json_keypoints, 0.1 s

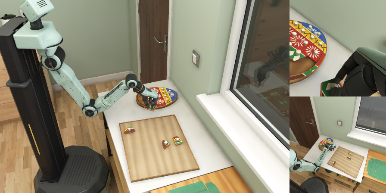R 620 115 844, 0 -1 -100, 93 36 -1, 1, tips 19 42 149, 22 71 150, 8 54 76, -13 52 67. Base. Camera 762 -1345 2025, -10 79 -60, 99 11 -2
{"arm": {"points": [619.8, 116.5, 963.8, 609.5, 111.4, 843.9, 629.6, 119.1, 843.8], "thumb": [19.3, 41.6, 148.7], "index": [22.1, 70.7, 150.4], "middle": [8.3, 53.7, 76.4], "ring": [-13.3, 52.0, 67.1]}, "base": [0.0, 0.0, 0.000]}

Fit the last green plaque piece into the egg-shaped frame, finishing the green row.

{"arm": {"points": [621.5, 173.8, 959.2, 613.7, 167.7, 839.2, 630.1, 179.5, 839.3], "thumb": [20.6, 51.9, 145.6], "index": [23.4, 60.6, 147.2], "middle": [8.2, 53.2, 77.1], "ring": [-13.3, 52.0, 67.0]}}
